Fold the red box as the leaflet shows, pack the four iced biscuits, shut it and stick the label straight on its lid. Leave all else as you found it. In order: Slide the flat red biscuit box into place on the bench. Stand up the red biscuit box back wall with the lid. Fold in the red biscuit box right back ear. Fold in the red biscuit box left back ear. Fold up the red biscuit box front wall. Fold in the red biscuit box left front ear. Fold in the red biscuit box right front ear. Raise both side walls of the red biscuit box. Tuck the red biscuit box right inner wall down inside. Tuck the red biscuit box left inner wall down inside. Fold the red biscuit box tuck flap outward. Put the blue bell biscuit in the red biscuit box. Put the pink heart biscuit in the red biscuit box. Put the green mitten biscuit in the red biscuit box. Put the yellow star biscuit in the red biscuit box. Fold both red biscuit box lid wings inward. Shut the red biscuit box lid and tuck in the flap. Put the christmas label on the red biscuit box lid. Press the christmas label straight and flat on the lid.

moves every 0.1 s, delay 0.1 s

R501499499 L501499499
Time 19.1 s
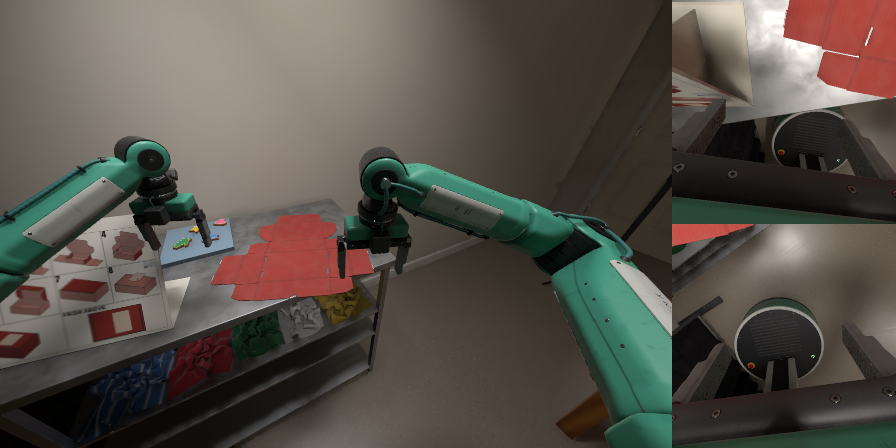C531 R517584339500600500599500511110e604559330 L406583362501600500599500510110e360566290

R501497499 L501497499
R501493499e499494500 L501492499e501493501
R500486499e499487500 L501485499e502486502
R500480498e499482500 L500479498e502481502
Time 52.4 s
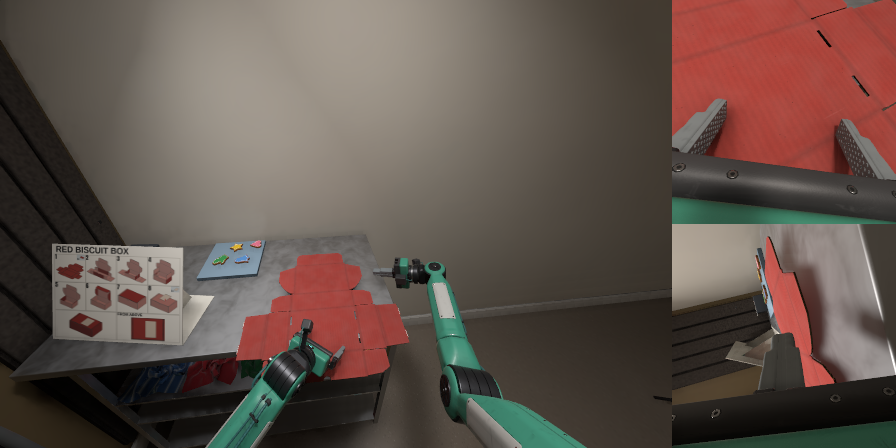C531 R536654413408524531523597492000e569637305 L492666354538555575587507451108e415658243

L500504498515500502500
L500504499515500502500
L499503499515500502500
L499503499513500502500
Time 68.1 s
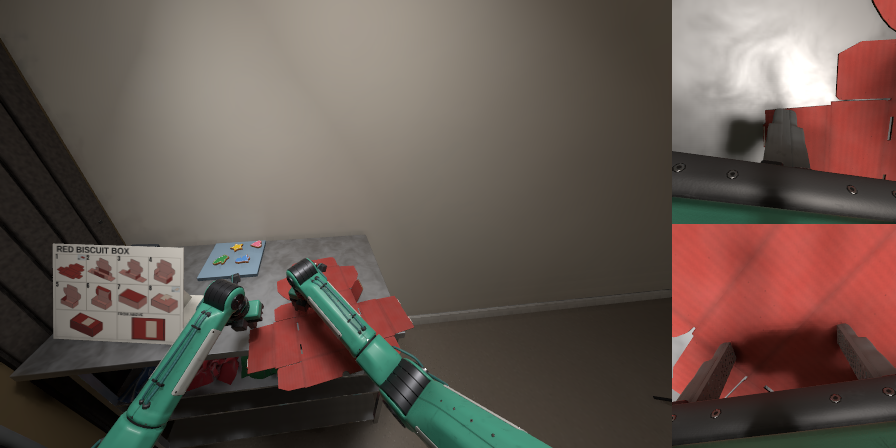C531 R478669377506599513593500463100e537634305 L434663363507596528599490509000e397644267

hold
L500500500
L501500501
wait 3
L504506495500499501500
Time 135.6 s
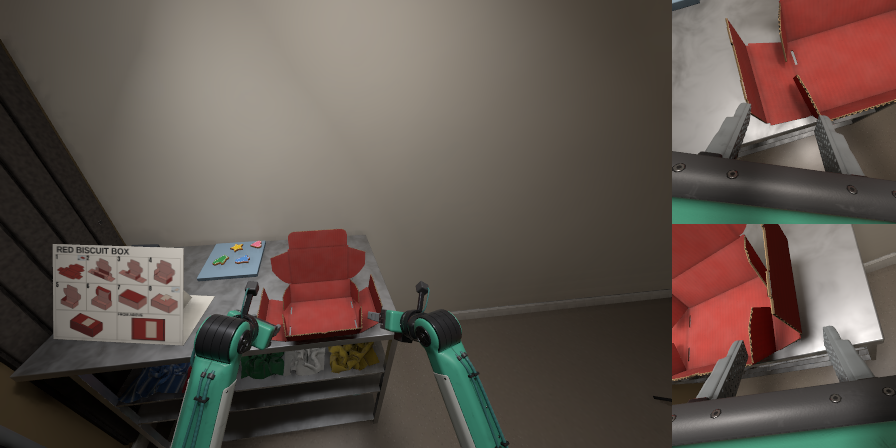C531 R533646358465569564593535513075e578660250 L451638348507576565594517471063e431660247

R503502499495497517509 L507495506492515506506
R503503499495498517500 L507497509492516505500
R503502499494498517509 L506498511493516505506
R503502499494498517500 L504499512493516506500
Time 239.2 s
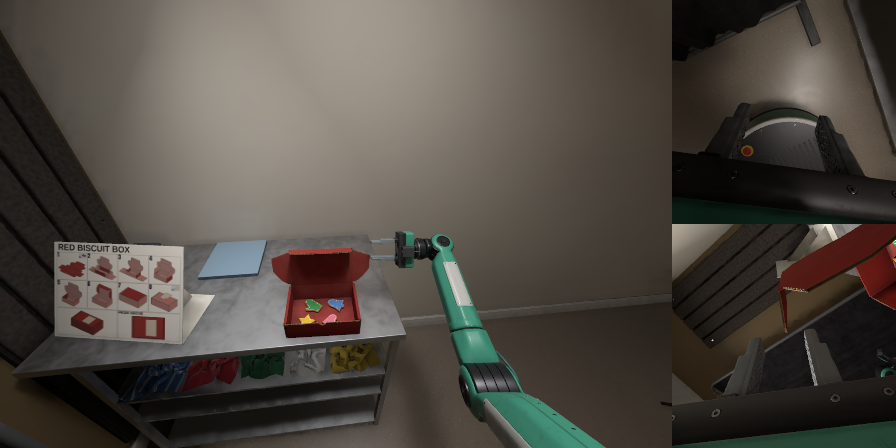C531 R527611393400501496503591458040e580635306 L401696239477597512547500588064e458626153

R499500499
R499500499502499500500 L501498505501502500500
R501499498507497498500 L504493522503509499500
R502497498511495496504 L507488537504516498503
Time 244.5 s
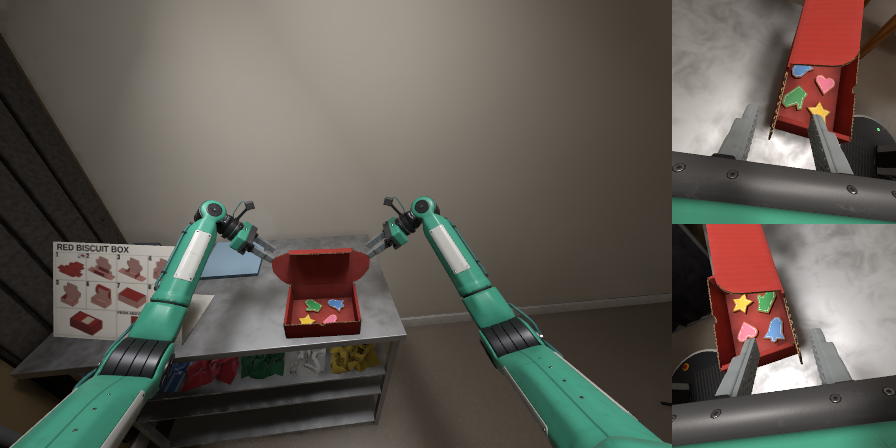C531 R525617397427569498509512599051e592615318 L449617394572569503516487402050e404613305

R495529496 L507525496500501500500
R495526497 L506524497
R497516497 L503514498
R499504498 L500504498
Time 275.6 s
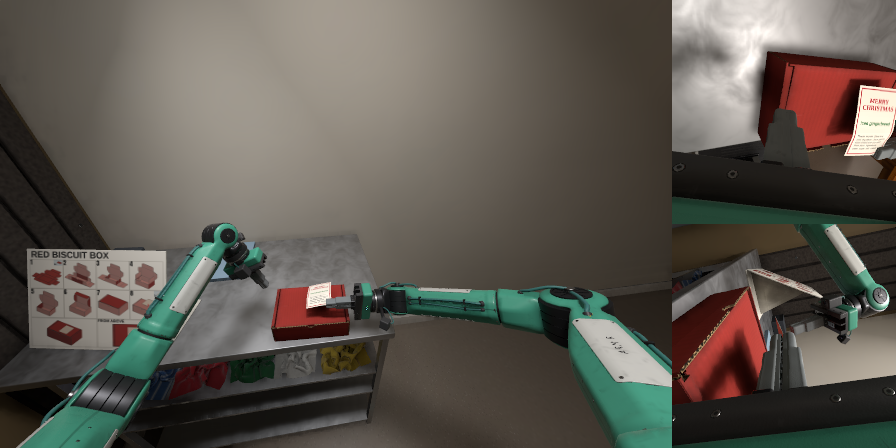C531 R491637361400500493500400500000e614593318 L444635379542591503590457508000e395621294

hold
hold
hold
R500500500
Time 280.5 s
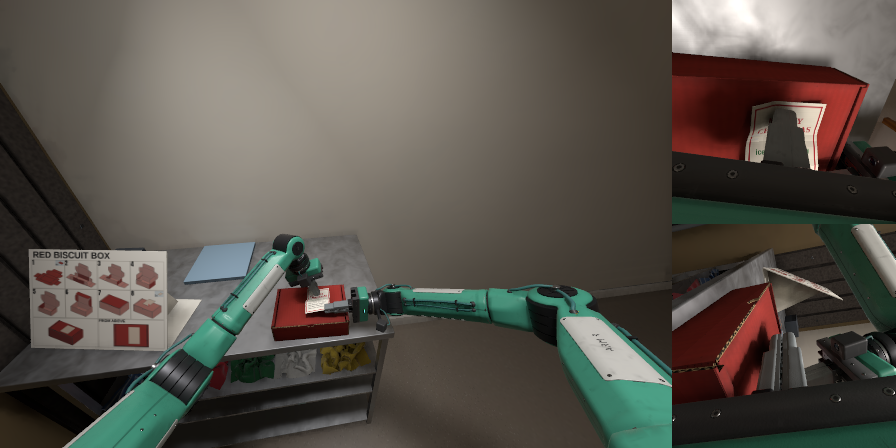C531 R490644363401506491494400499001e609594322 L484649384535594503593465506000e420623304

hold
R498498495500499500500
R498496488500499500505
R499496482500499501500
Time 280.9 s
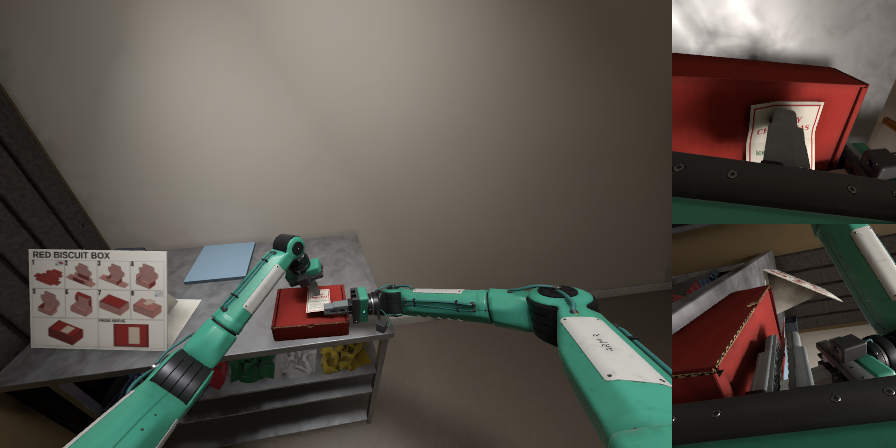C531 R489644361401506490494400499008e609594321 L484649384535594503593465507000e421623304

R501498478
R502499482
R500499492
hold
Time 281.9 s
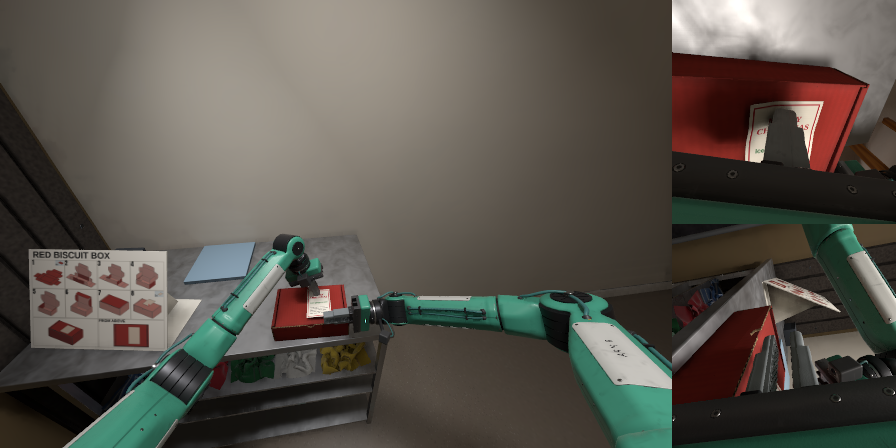C531 R490643354401505489495400499013e614594319 L484649384535594503593465507000e420623304

hold
R503499500500500500507 L499507499
R518496502 L499499499
R534492504500500499510e520485491 L499490499500500502514
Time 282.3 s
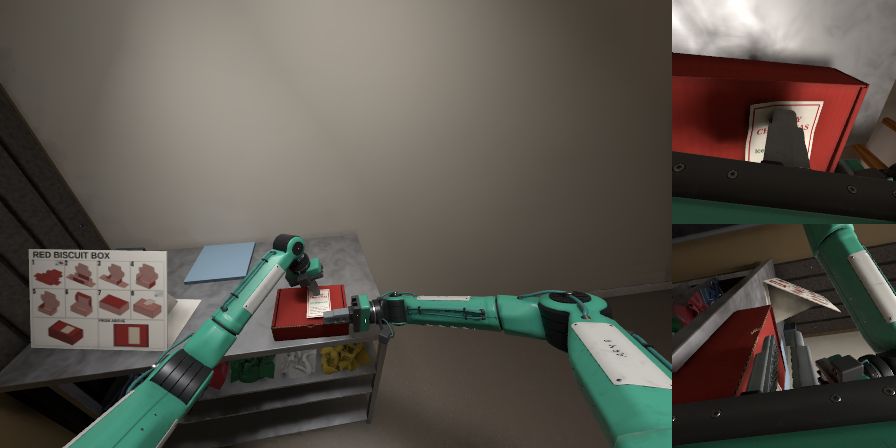C531 R490643354401505489495400499017e614594318 L484649384535594503593465507000e421623304

R542490503e523482489 L500489500503499507510
R542488501500500500514e522484488 L500493501506499512507
R539484500 L499498502506499515500
R535477501500500500519 L498499503506498516516
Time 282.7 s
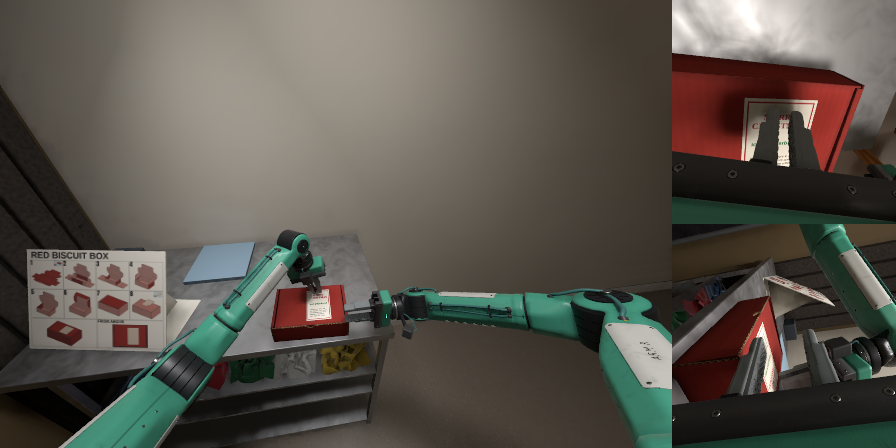C531 R505640355401506489494400499037e624587312 L484647383528596505596472507010e421621305

R530471499 L498499503507498516500
R525469498 L498500502506499515500
R514480498 L498505501504499509500
R503493498 L499511499
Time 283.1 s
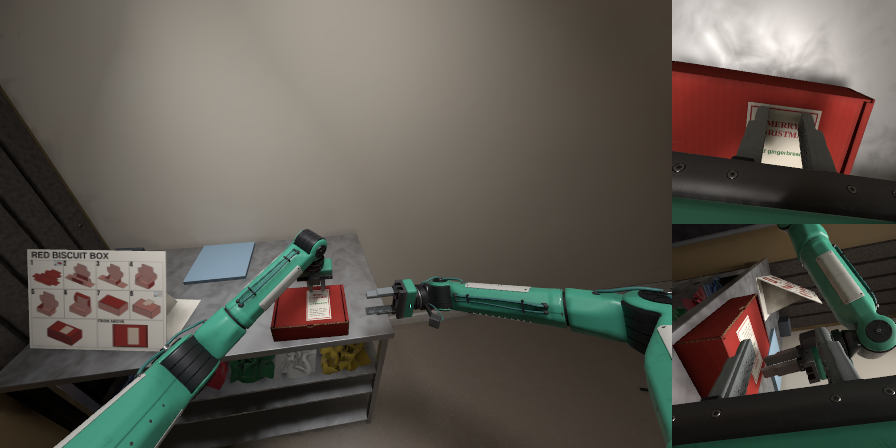C531 R520630356401506490494400500060e634579305 L484647385504599515600495507029e423617308

L498512499
L498508499
L498508499
L498507499
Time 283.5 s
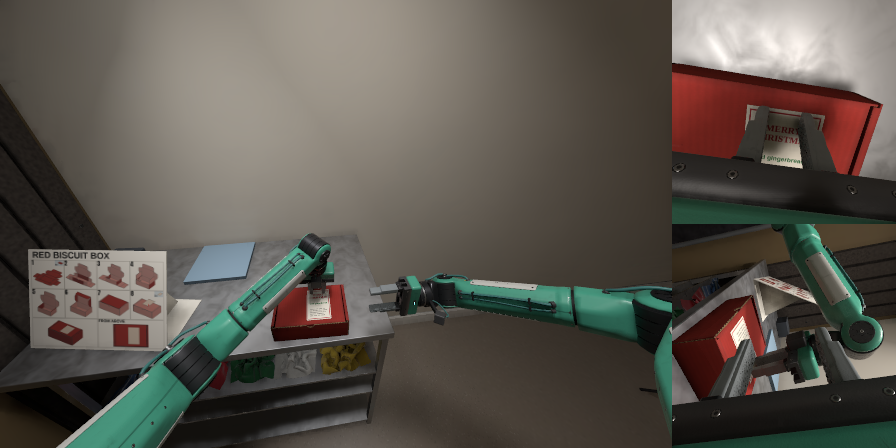C531 R522626356401506490494400499060e635578305 L484649386499598518600499508029e424618308

L499499499
L499491497
L500489486
L501494475
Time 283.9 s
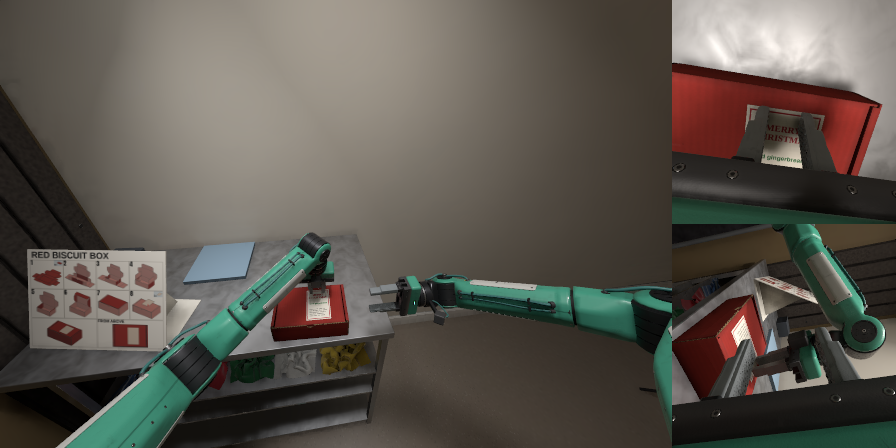C531 R522627356401506489494400500060e635578304 L484648385499598517600500508029e424618308

L500505480
L499511492
L499511499
L500507500
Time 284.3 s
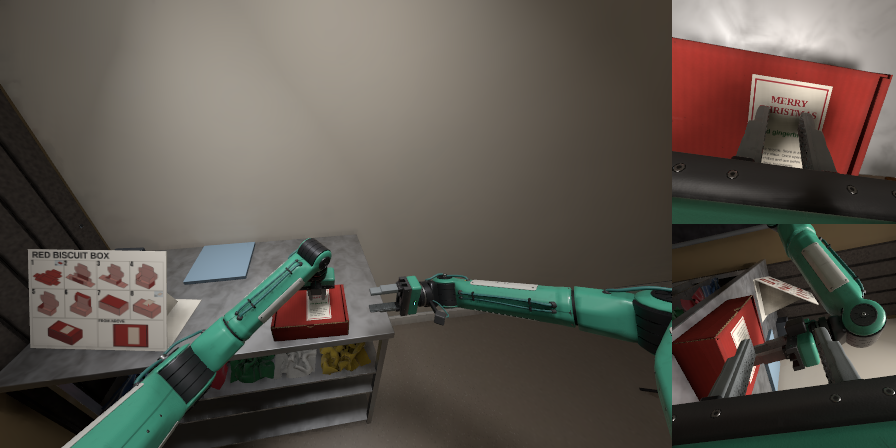C531 R522626356401506490494400499060e635578305 L484649379499598518600500508029e422622305

L499507500
L499506499
L499498499
L499490497
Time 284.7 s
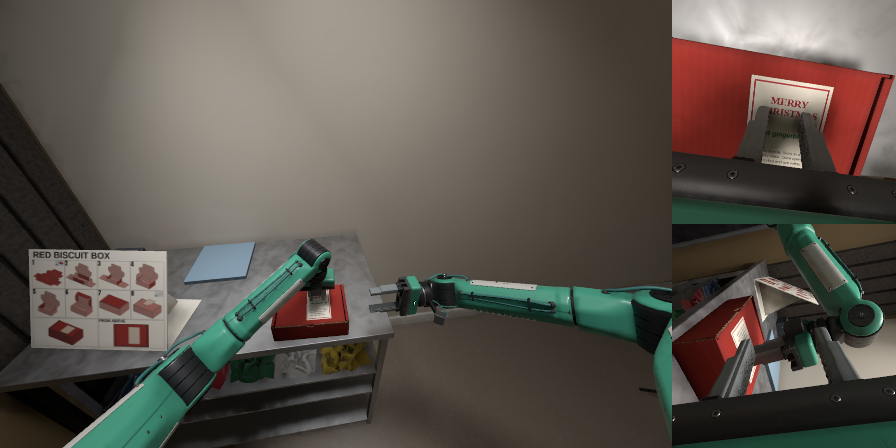C531 R522627356401506490494400499060e635578305 L484650379499598518600499508029e422622305

L501489486
L501495475e493505494
L500504480
L499510492
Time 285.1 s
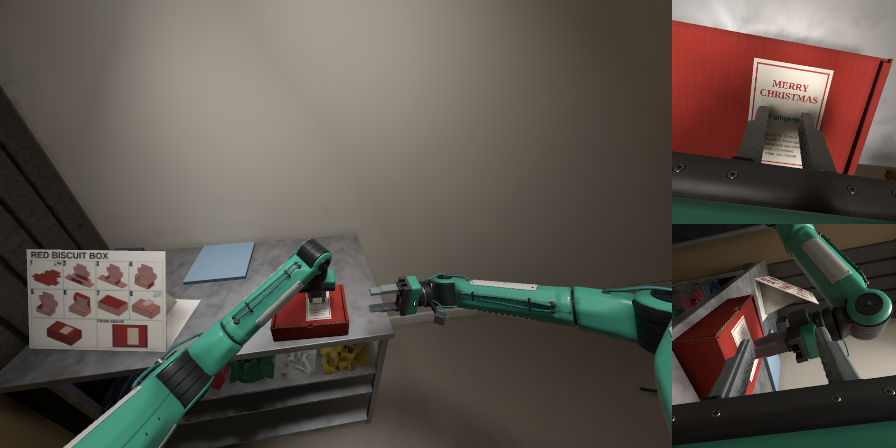C531 R522627355401506490494400500060e635578304 L484647374499598517600500508029e420623303

L500511499
L500508500
hold
hold
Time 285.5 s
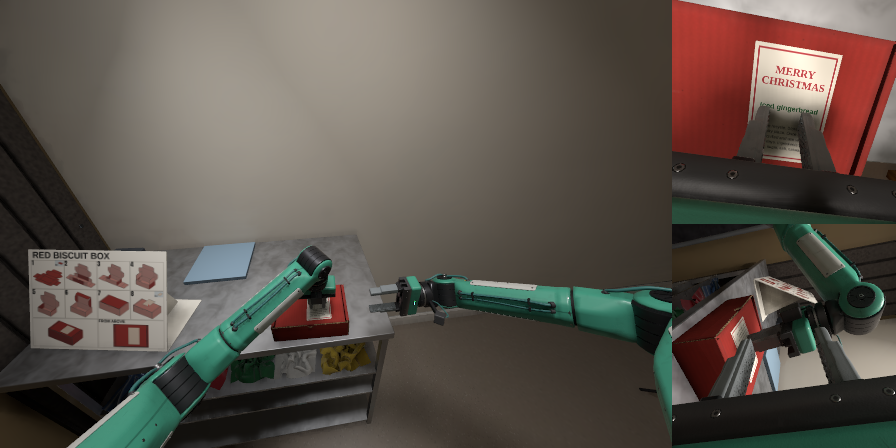C531 R522627356401506490494400499060e635578305 L485650372499598518600500508029e419625302

L499497499
L499489497
L501488486
L501495475
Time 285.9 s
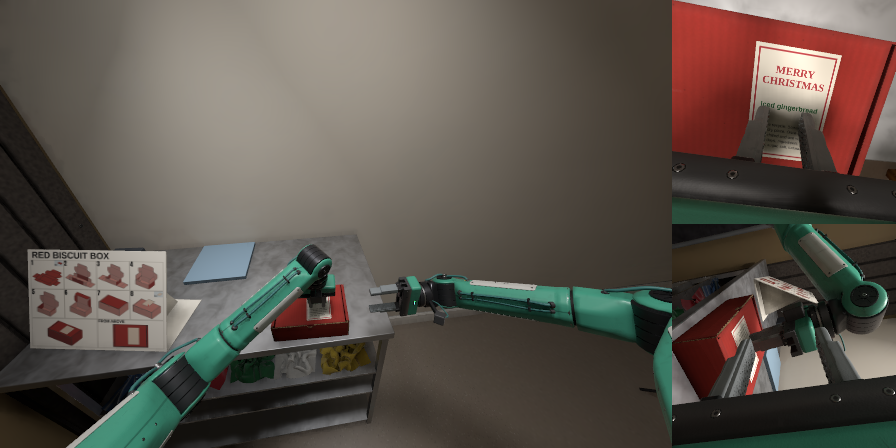C531 R522627356401506490494400500060e635578304 L485649371499598517600500508029e419624302

L500505480
L499511492
L499511499
L499507500
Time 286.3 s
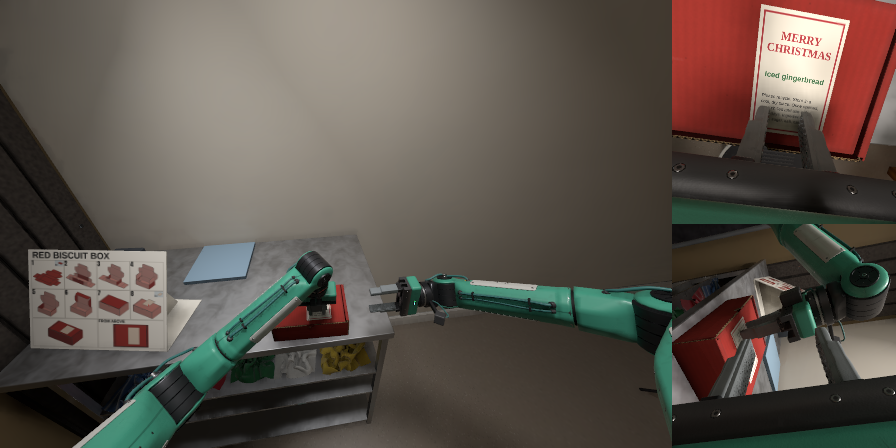C531 R522627356401506490494400499060e635578305 L485650365499598518600500508029e418628299

L499506500
hold
hold
L499495500
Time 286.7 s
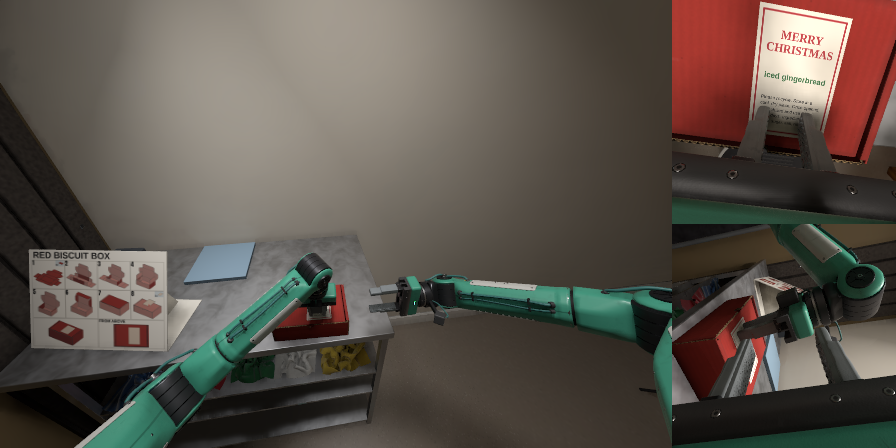C531 R522627356401506490494400499060e635578305 L485650365499598518600499508029e418628299

L498482499500500500505e499491509
L495466498e487477516
L489458495502500499509e473465519
L476462492504500497500e456463512
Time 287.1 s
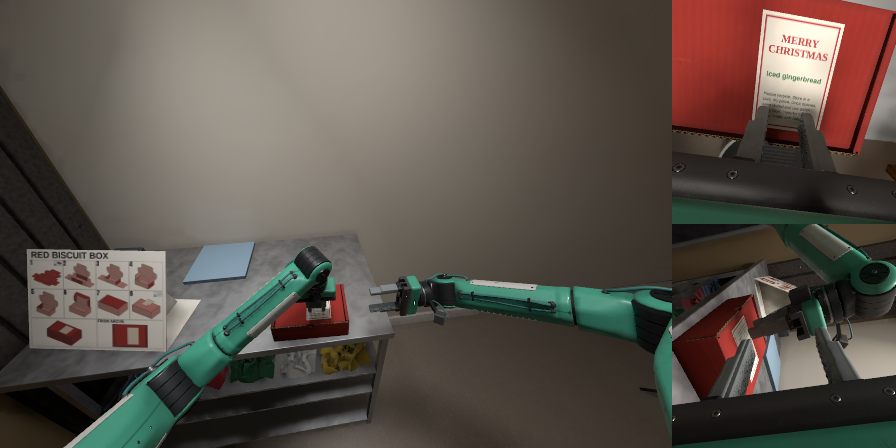C531 R522627356401506490494400500060e635578304 L484643364499598518600499508029e415623302

L465472489506499496516e443466501
L460477487506499495500e440469491
L459478486506500494507e446478483
L460479486506500495500e454490476
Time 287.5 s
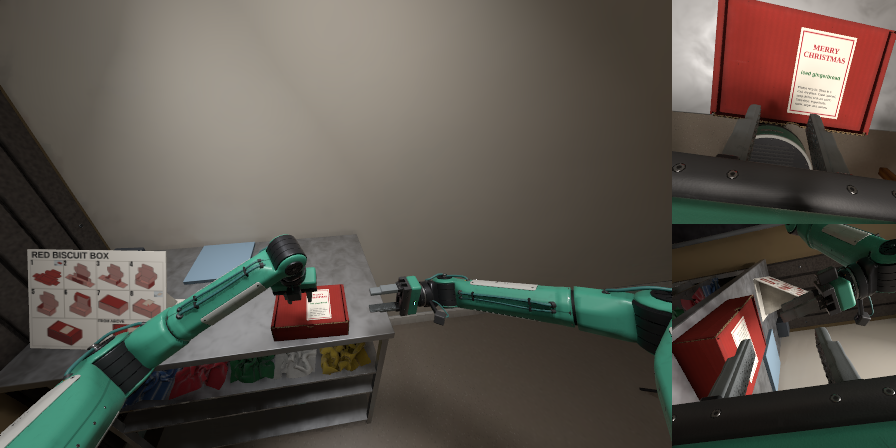C531 R522627356401506490494400500060e635578304 L471630360504597526599494509045e393608303

L460478486507499495508
L460478487507499495500
L462481487506500496500
L476488492503500497500
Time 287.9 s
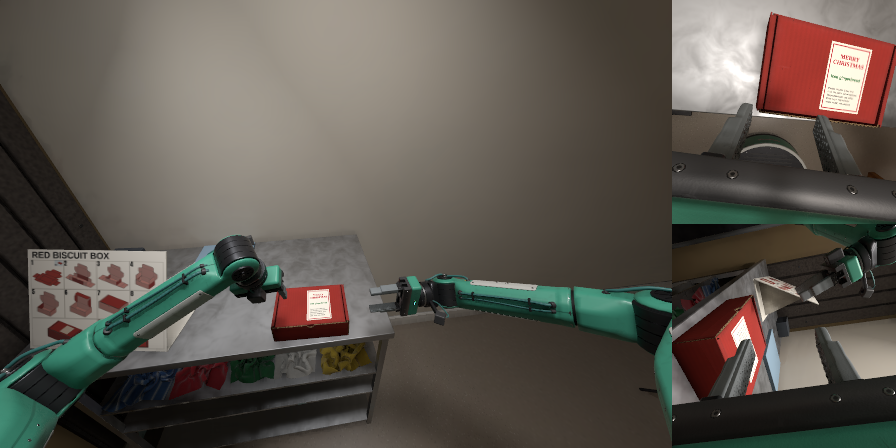C531 R522627356401506490494400500060e635578304 L454620355511593536599485508060e373605291

L493496497
hold
R501500500
hold
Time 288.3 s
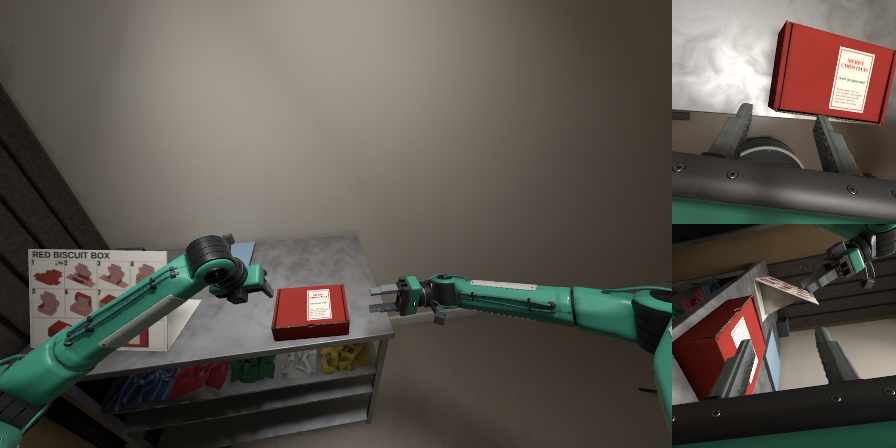C531 R522627356401506490494400500060e635578305 L448618353514591538598482508060e368604286

L499499498
L498499497
L498498497
hold
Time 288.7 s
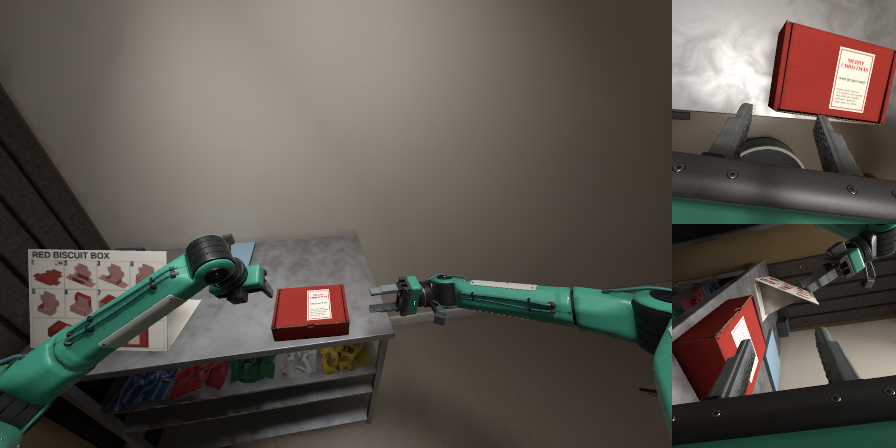C531 R522627356401506490494400500060e635578305 L448618353514591538598482508060e368604286

L500499499
hold
hold
hold
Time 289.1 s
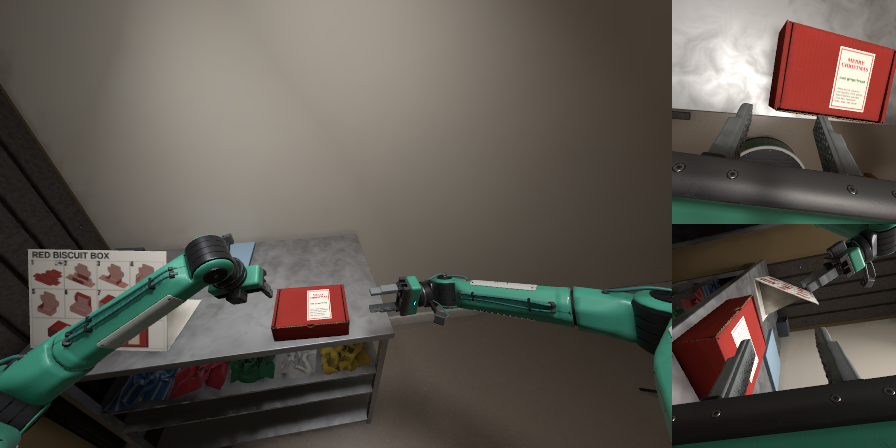C531 R522627356401506490494400500060e635578305 L448617352514591538598482508060e368604286

hold
hold
hold
hold
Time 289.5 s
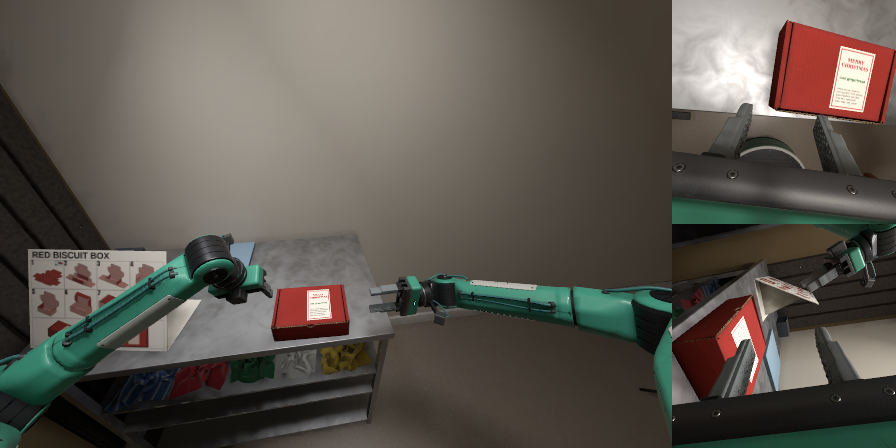C531 R522627356401506490494400500060e635578305 L448617352514591538598482508060e368604286

done
